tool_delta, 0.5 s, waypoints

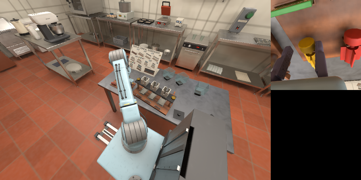R -91 727 711, 0 100 0, -85 0 52, 47. Base. Camera 777, 0 76 65, 100 0 0

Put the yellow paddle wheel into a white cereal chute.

R500498512500500499500 B500500500
